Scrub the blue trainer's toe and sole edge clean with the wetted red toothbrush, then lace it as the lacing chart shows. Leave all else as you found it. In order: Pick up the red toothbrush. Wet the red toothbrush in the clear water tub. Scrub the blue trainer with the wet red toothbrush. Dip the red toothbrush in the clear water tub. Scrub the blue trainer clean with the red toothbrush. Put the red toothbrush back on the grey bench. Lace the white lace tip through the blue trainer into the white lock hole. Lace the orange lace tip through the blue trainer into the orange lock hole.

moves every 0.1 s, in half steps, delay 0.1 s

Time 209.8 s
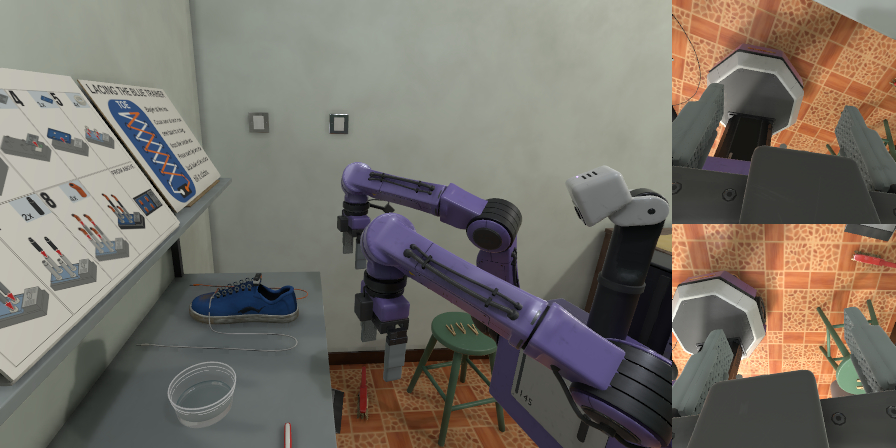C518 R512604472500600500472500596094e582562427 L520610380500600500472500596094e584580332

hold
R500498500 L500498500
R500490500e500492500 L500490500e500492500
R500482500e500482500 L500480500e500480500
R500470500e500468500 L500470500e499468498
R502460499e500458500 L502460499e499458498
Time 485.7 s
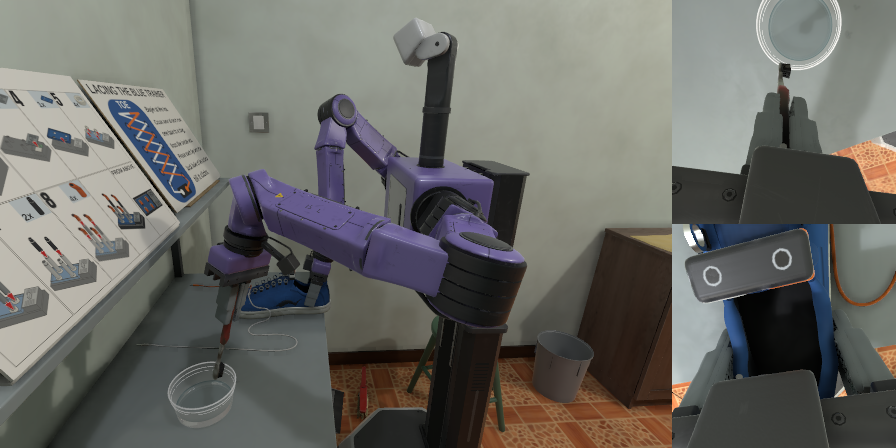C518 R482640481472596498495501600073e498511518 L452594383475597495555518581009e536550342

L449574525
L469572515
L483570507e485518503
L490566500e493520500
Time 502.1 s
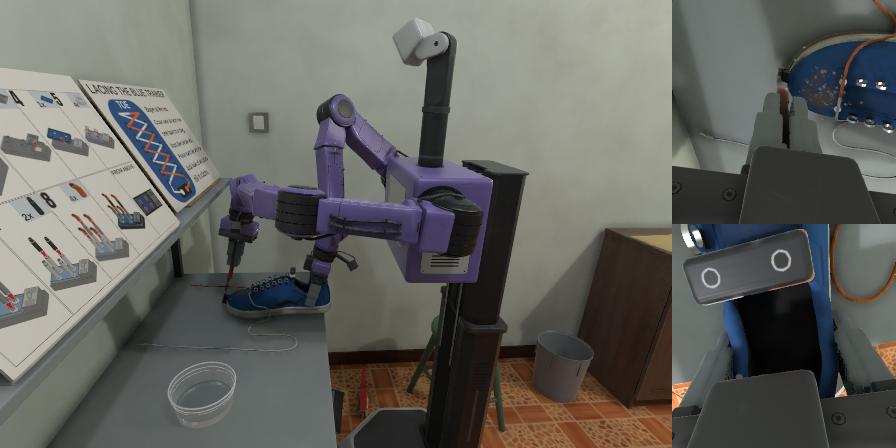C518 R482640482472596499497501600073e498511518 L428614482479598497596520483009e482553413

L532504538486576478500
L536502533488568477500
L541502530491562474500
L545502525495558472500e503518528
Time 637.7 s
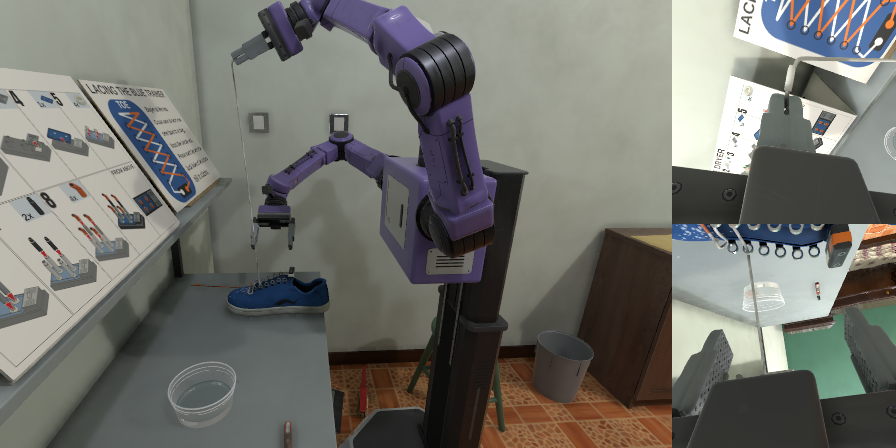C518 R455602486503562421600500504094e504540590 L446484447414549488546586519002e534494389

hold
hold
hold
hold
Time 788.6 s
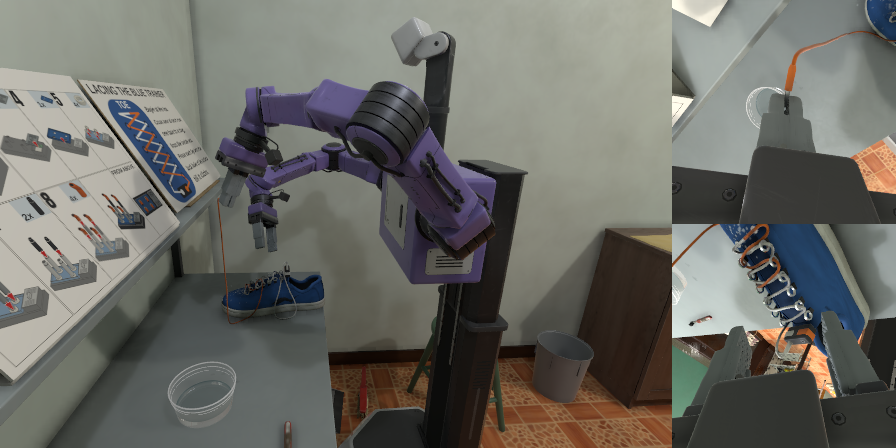C518 R449608496516582445530549582060e497550587 L440560434461592492569534563002e516511377

R497516517502438550500 L527610404528432502500e537538424
R498518514499438550500 L534608409527430500500e540536432
R498518511496438550500 L541602426526428499500e534528448
R499520508495438548500 L550596447524428495500e527520466
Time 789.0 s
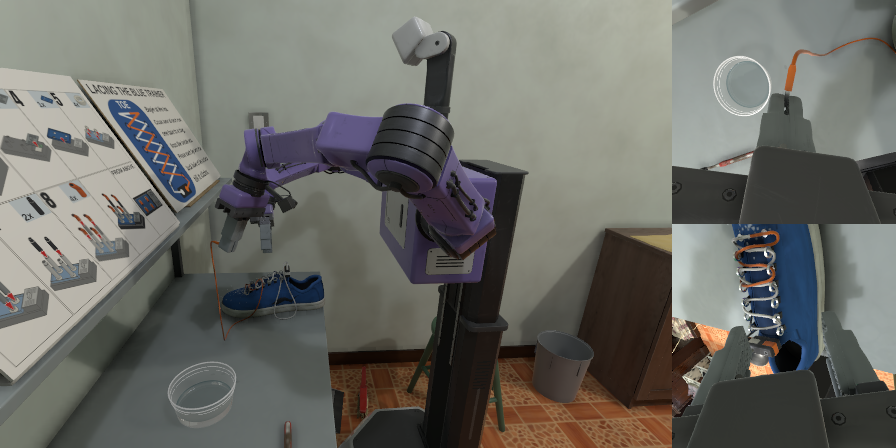C518 R449611499510586450483551584060e499551588 L444579418464593493538521590002e522518364

R501520504492436547500 L562588473520426490500e516508484
R502522503492436547500 L571584496519426486500e504498499
R503524500489434547500 L578578513517426483500e497488512
R504524499488434545500 L584576524518426480500e491486519
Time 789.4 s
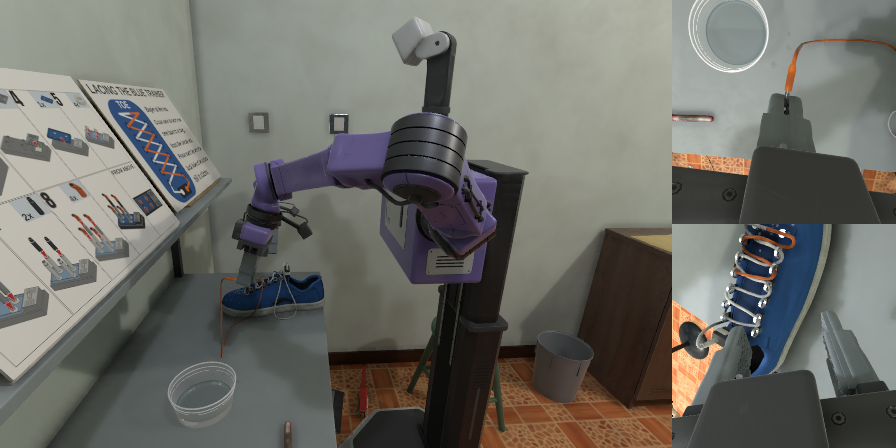C518 R449615500505586449440543567060e501555590 L455594414472596491497508600002e525520360

R506524498487434544500 L585574530518426480500e487486519
R506524498487434544500 L587574531518426480500e484490519
R506524498487434544500 L583574534518426480500e480494520
R505526497487432544500 L577576538518426480500e475498523
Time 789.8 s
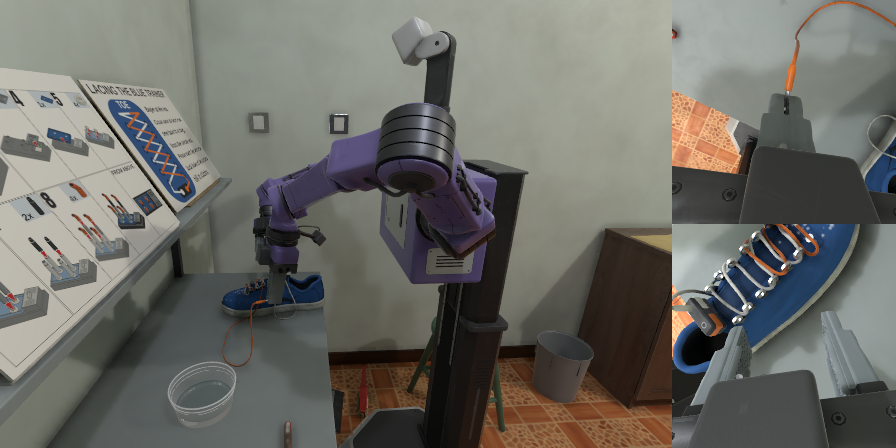C518 R450619499504583444410528535060e503559592 L469607419487599492455501589002e523518363

R506524498487432544500 L561580550517428483500e460502534
R506524498486436542500 L540584562517428486500e442508549
R504516499489456530500 L513590579515428490500e421514572
L489594594513430493500e409526593
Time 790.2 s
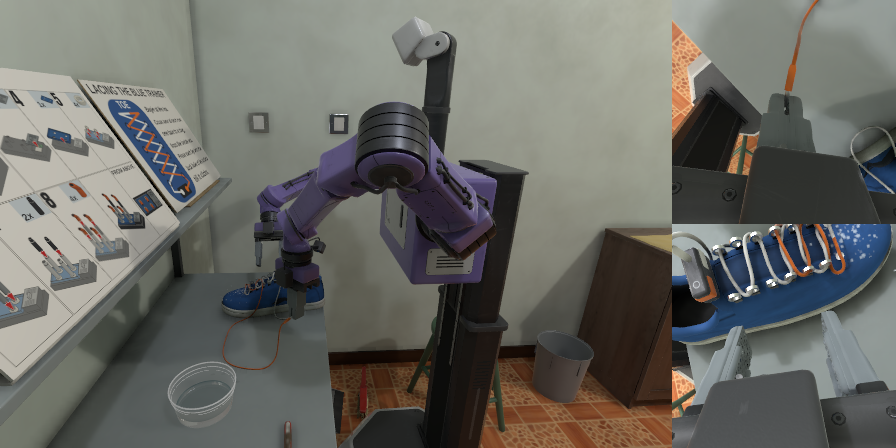C518 R451623499506579439400504496060e504563592 L479621428499600499422500562002e517517369

R500502500499492506500 L469598608510430497500e403538612
L460598615510432497500e411540630
L462586611509440499500e431528641
L468572599507448500500e454518641
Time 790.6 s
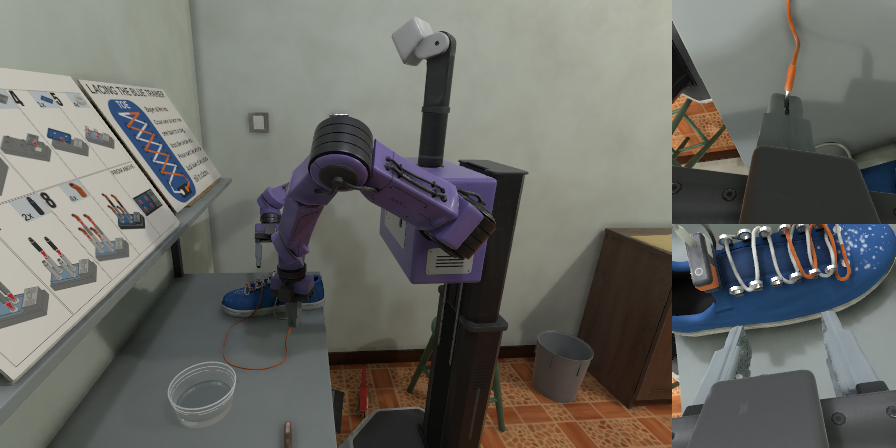C518 R451623499506579439401500489060e504564592 L474638445502600504403501526002e501523387

L477548585504460502500e477506625
L487530568502470503500e491500605
L493514545502482503500e501496566
hold
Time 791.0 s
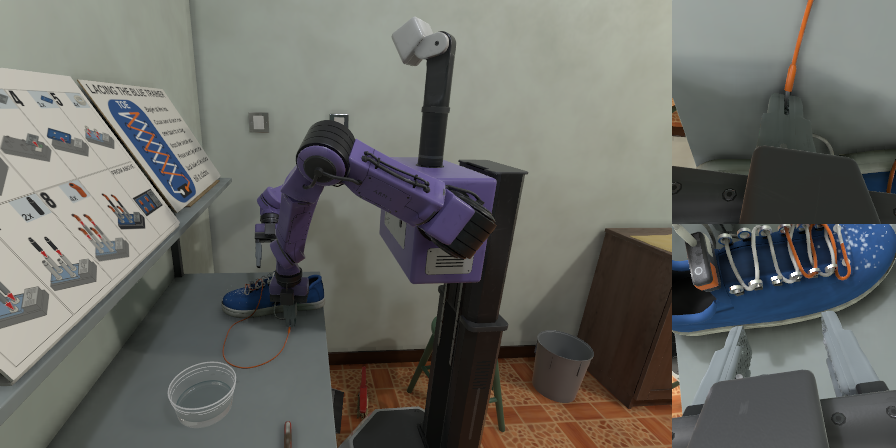C518 R451624499506579439401500490060e504564592 L471646459501600506400501503002e495525409

hold
hold
hold
hold
L498502501500500500512
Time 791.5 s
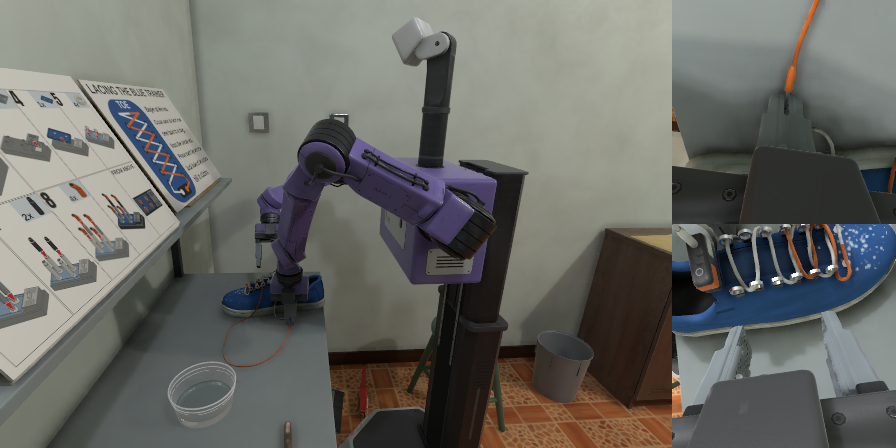C518 R451623499506579439401500490060e504564592 L470646461500600507400500500002e495525413

Le500498507
hold
hold
L500488497502500499526e506488498
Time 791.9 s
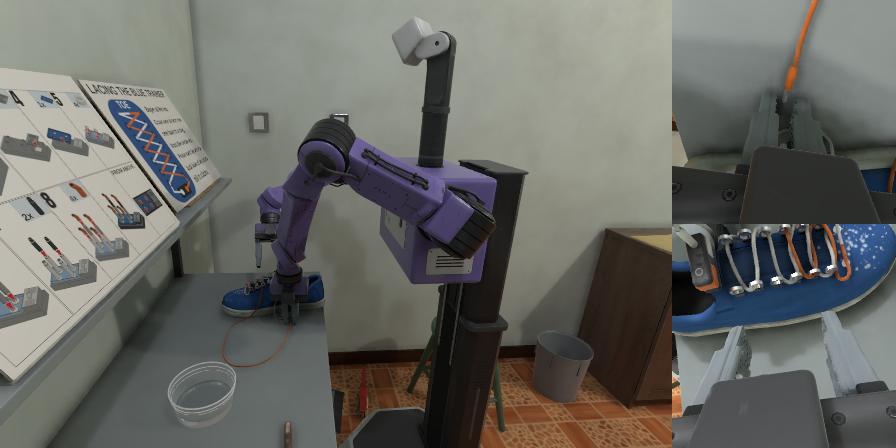C518 R451623499506579439401500490060e504564592 L470647461500600507400500500014e495524413

L500464493504500499500e517470486
L500454483517500500500e522464452
L500458473537500500500e519484396
L502472464556500499500
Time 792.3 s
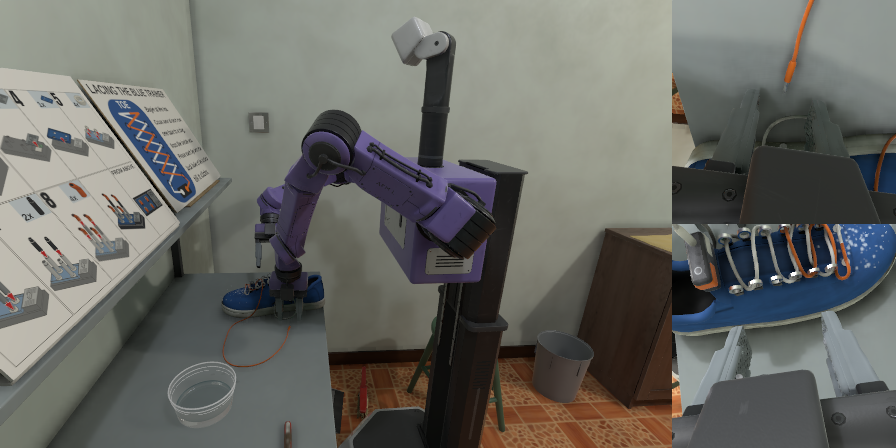C518 R451624499507579439401500490060e504564592 L470641459500599513400500500040e497521411

L500478458568500498500
L500482458573500499500
L499480457576500500500
L500480456576500500500
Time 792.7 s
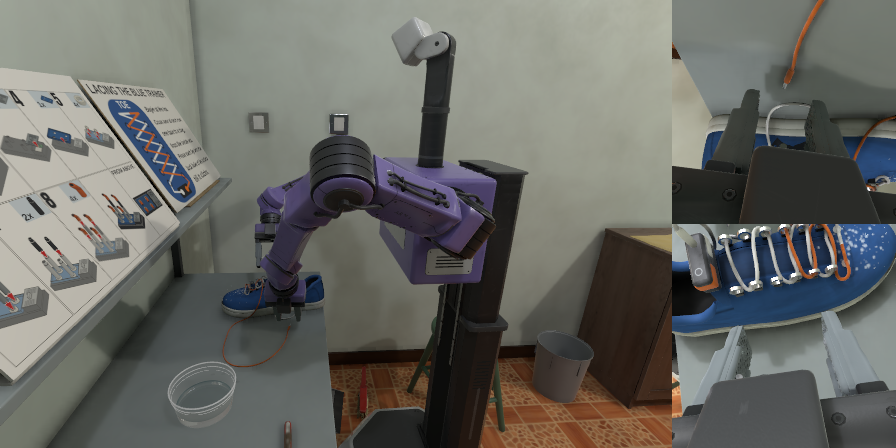C518 R451624499506579439401500490060e504564592 L470637453501587550400500501040e501529379

L499478451573500499500
L499482454562498500500
L498488470
hold
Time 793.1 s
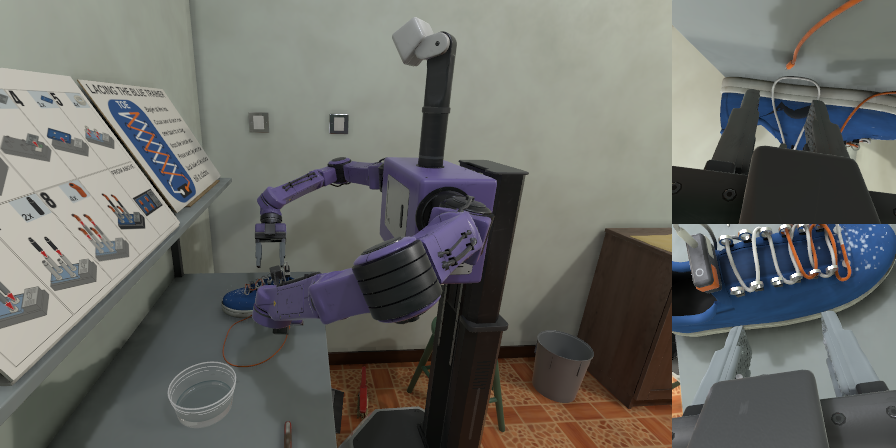C518 R451623499506579439401500490060e504564592 L470634446500561579400500500040e518556351

hold
hold
hold
hold
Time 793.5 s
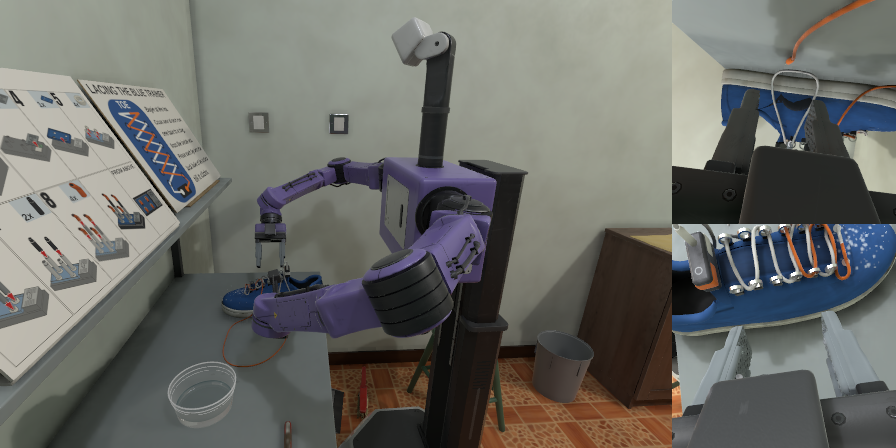C518 R451624499506579439401500490060e504564592 L470633445500558582400500500040e522560349

hold
hold
hold
hold
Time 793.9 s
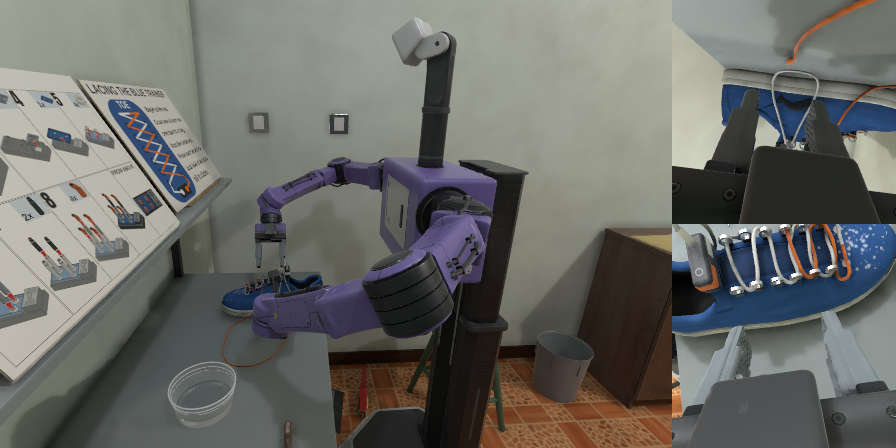C518 R451623499506579439401500490060e504564592 L470633445500558582400500500040e522560349

hold
hold
hold
hold
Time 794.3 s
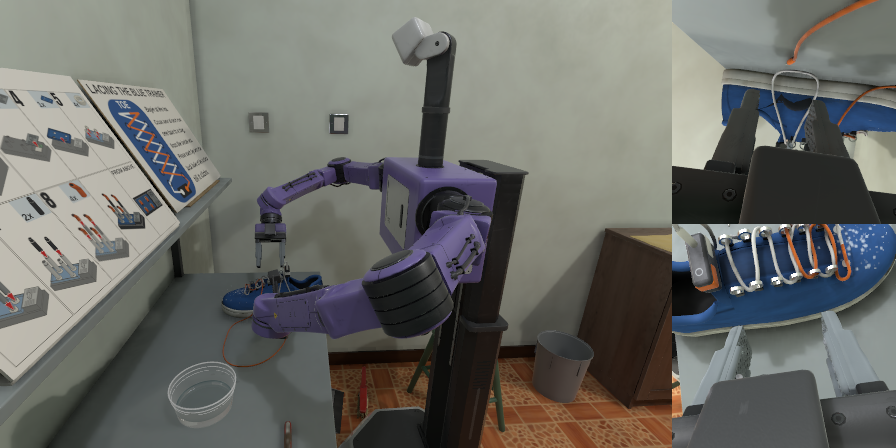C518 R451623499506579439401500490060e504564592 L470633445500558582400500500040e522560349

hold
hold
hold
L498518518510508500474
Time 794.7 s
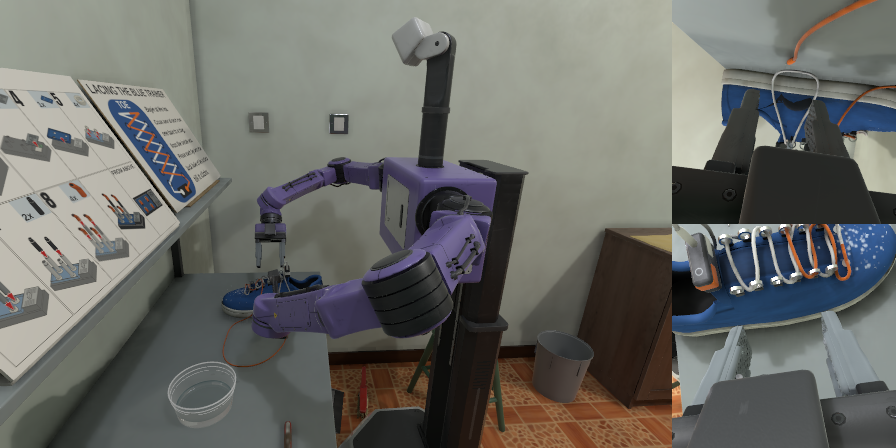C518 R451623499506579439401500490060e504564592 L470633445500558582400500500040e522560349

L497534537519514499500
L497546547523518498500
L496542542522514499500
L497534530514510500500
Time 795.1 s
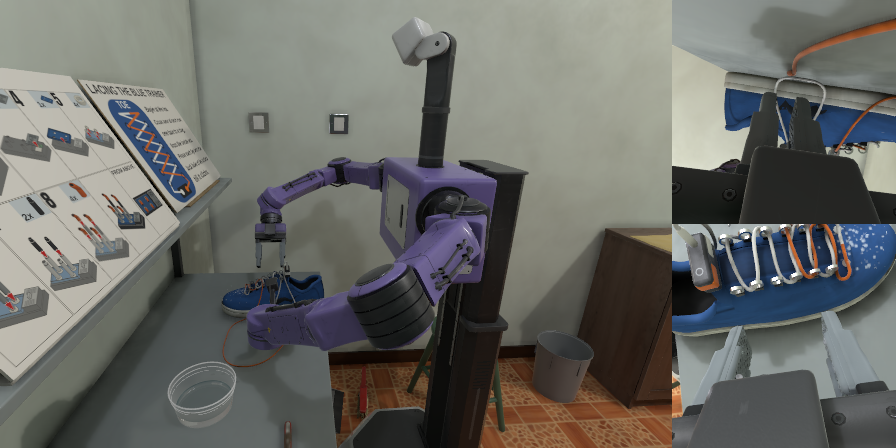C518 R451623499506579439401500490060e504564592 L470639451507550587400501508014e517566352

L500524517
L500518510503502500500
L502516506
hold
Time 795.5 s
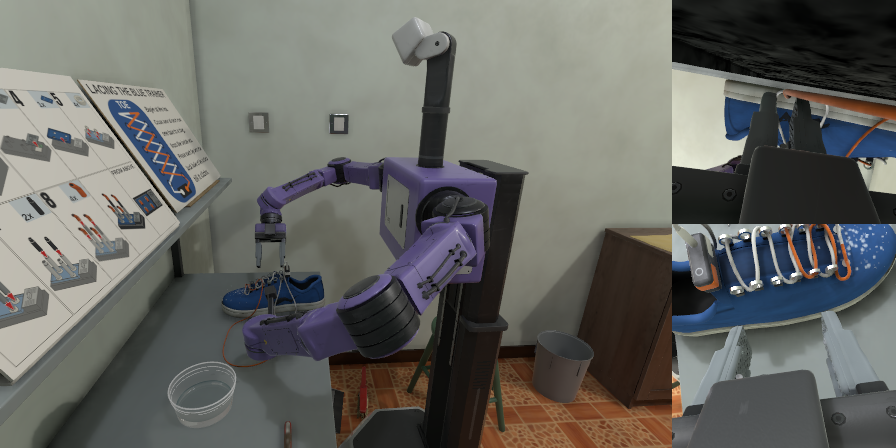C518 R451623499506579439401500490060e504564592 L470643454510545589401500511014e514572356

hold
L500502500
L500502500500500500486
hold
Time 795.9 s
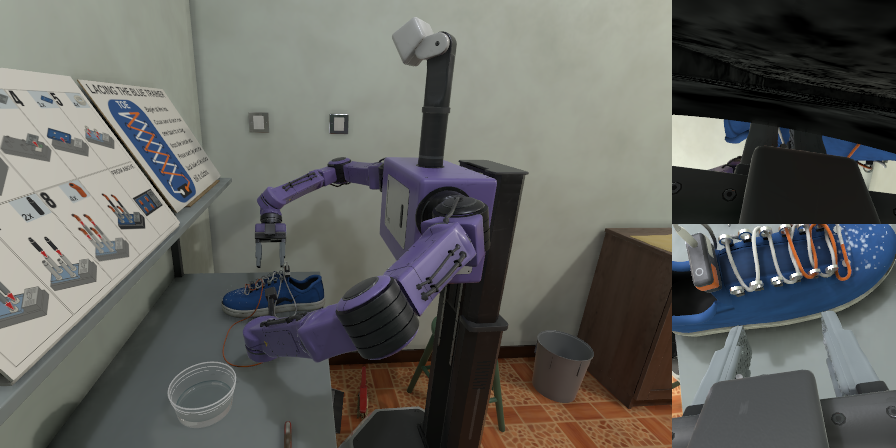C518 R451623499506579439401500490060e504564592 L470644454510545589401500511013e514573356

hold
hold
L500502500494500502500e500498500
L501504502484500502500
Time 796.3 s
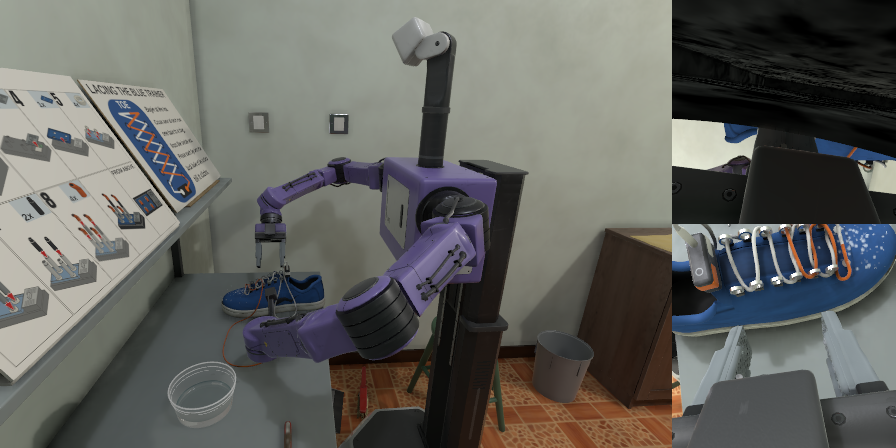C518 R451623499506579439401500490060e504564592 L470644454510545589401500511004e514573356

L501504502481500501500
hold
L500502500493500500500
hold
